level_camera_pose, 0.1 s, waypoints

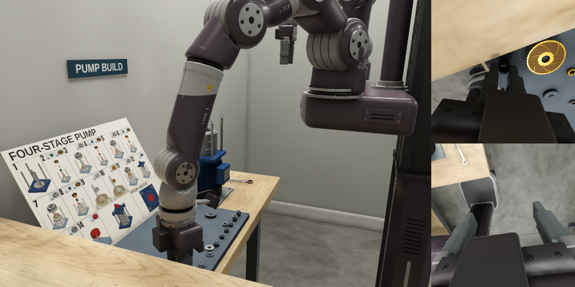R 265 24 1299, -1 100 0, 37 0 93, 94. L -67 414 558, 1 100 1, -57 0 82, 19. Base. Camera 1180, 0 26 97, 100 0 0
R566506575499600500537500593094 L483603389501600501443500582019 B500500500

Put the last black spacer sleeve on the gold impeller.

R566506575499600500538500593094 L484591398500600500443500582015
